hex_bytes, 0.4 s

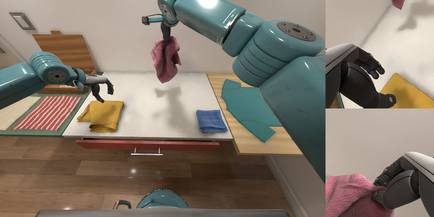R 15 189 581, 1 95 31, 0 -31 95, 0, tips 14 43 122, 21 56 126, 3 56 125. L -270 360 379, 0 100 0, -34 0 -94, 44, tips 15 -17 124, 21 -76 125, 4 -77 125. Base. Head 0 50. Camera 624, 0 77 64, 100 0 0

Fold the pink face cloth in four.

800800800800800800FFF800800800800800800800800800800800800800800800884800800800800800800800800800800800800800800
